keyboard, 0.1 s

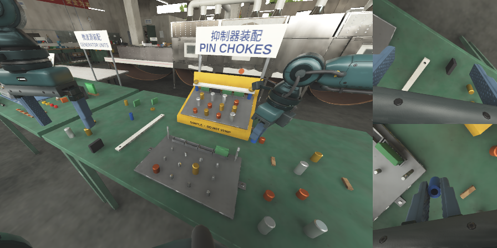R 231 260 318, -10 98 14, 83 0 56, 17. L -294 166 254, 0 100 0, -99 0 10, 110. Base. Head 6 34. Camera 1227, 0 57 82, 100 0 0

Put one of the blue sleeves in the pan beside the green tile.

R> a14 s5 x17
